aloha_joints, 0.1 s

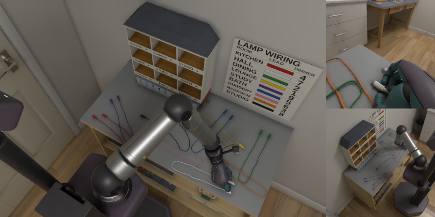R joints 21 66 -12 92 126 -44 10, 389 -374 -4, 18 -46 -87, -93 -36 0, 9, tips 17 29 106, 18 64 107, 7 43 74, -10 40 66, -21 39 60. Torso joints 733. Base. Camera -88 -370 1327, 43 30 -85, 51 -86 -5
[0.361, 1.160, -0.207, 1.610, 2.200, -0.776, 0.171, 0.10, 0.017, 0.029, 0.106, 0.018, 0.064, 0.107, 0.007, 0.043, 0.074, -0.010, 0.040, 0.066, -0.021, 0.039, 0.060, 0.733, 0.000, 0.000, 0.000]

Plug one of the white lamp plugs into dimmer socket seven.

[0.361, 1.165, -0.206, 1.608, 2.200, -0.775, 0.172, 0.10, 0.017, 0.029, 0.106, 0.017, 0.064, 0.108, 0.007, 0.043, 0.074, -0.010, 0.040, 0.066, -0.021, 0.039, 0.059, 0.733, 0.000, 0.000, 0.000]
